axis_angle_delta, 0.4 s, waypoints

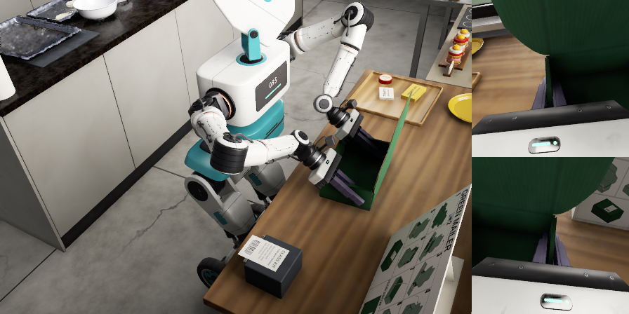R 528 -147 857, 80 9 -60, 11 -99 0, 14. L 506 95 850, 82 8 -57, 10 -99 1, 10. Base. Camera 833 -1143 1869, -47 61 -63, 83 55 -8

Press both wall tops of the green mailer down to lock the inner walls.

right position: 0.3 0.1 -0.2; rotation: -0.47 0.85 0.23 0.2; gripper: 1.0
left position: 0.3 0.2 -1.7; rotation: 0.26 -0.95 0.16 3.9; gripper: 0.9
base: 0.0 0.0 0.0
